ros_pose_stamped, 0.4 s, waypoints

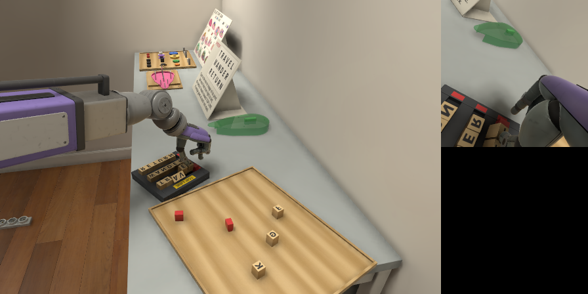R 681 183 882, 0 0 -100, 100 4 0, 15, tips 15 23 122, 15 70 123, 6 37 87, -9 31 78, -18 32 70. Base. Camera 329 -473 1385, 47 70 -53, 83 -55 1
pose: {position: {x: 0.6809, y: 0.1833, z: 0.8825}, orientation: {x: -0.693, y: -0.721, z: 0.002, w: 0.001}}
gripper: {position: 0.0148}
thumb: {thumb_x: 0.0146, thumb_y: 0.0234, thumb_z: 0.1220}
index: {index_x: 0.0150, index_y: 0.0697, index_z: 0.1231}
middle: {middle_x: 0.0058, middle_y: 0.0366, middle_z: 0.0866}
ring: {ring_x: -0.0087, ring_y: 0.0314, ring_z: 0.0784}
little: {little_x: -0.0184, little_y: 0.0321, little_z: 0.0701}
base: {forward: 0.0000, left: 0.0000, turn_left: 0.000}

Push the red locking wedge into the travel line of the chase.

pose: {position: {x: 0.6807, y: 0.1812, z: 0.8815}, orientation: {x: -0.668, y: -0.745, z: 0.003, w: 0.001}}
gripper: {position: 0.0109}
thumb: {thumb_x: 0.0142, thumb_y: 0.0274, thumb_z: 0.1216}
index: {index_x: 0.0148, index_y: 0.0695, index_z: 0.1233}
middle: {middle_x: 0.0058, middle_y: 0.0365, middle_z: 0.0866}
ring: {ring_x: -0.0088, ring_y: 0.0314, ring_z: 0.0781}
little: {little_x: -0.0180, little_y: 0.0322, little_z: 0.0700}
base: {forward: 0.0001, left: 0.0000, turn_left: 0.000}
